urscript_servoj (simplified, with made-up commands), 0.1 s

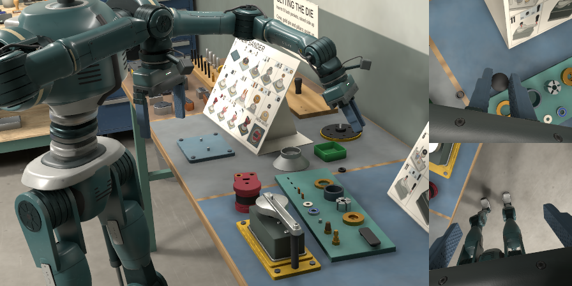R joints 106 41 -87 113 -74 98 -107, 392 -140 328, 0 0 -100, 0 -100 0, 110. L joints 78 54 -84 81 -113 63 38, 618 364 174, 47 6 -88, 12 -99 0, 23. Torso joints 507. Base. Camera 1213 -1182 832, -51 77 -39, 84 53 -6
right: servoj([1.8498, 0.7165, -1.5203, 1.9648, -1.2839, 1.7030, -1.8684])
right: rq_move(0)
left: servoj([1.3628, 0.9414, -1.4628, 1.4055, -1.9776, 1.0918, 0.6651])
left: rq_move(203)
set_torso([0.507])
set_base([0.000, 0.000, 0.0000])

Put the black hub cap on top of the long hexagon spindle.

left: servoj([1.3614, 0.8777, -1.4571, 1.4399, -1.9729, 1.0940, 0.6143])
left: rq_move(255)
set_base([0.000, 0.000, 0.0001])
